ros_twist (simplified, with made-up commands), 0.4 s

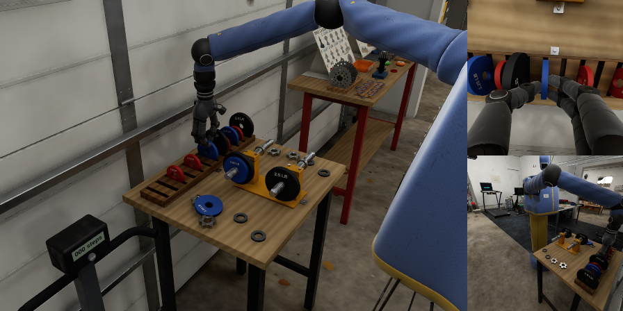R 954 -94 105, 1 -2 -100, -19 98 -2, 8, tips 0 -17 176, 15 14 178, -15 13 178. Base. Camera -73 807 831, 61 -62 -50, -71 -70 1

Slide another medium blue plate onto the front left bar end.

twist: {linear: {x: 0.001, y: 0.002, z: 0.061}, angular: {x: 0.00, y: 0.00, z: 0.00}}
gripper: {position: 0.000}
thumb: {thumb_x: 0.000, thumb_y: 0.022, thumb_z: -0.011}
index: {index_x: 0.000, index_y: -0.020, index_z: -0.009}
middle: {middle_x: 0.000, middle_y: -0.018, middle_z: -0.009}
cmd_vel: {linear: {x: 0.000, y: 0.000}, angular: {z: -0.002}}
